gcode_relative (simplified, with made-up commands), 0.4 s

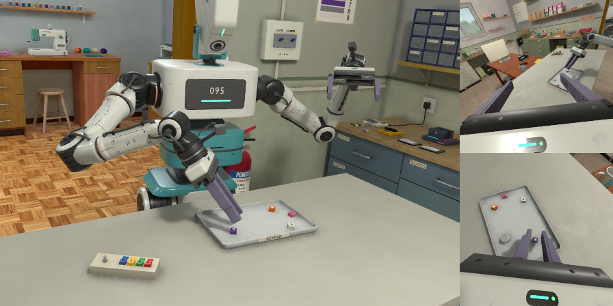R 540 -97 56, 30 53 -79, 87 -50 0, 27. L 358 361 308, 76 -58 -30, -62 -78 -6, 128. Base. Camera 1401 -536 518, -86 41 -30, 41 91 7

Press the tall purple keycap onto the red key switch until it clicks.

T1 G91 G1 X0.7 Y-1.1 Z-19.6 A0.0 B0.0 C0.5 S26.7
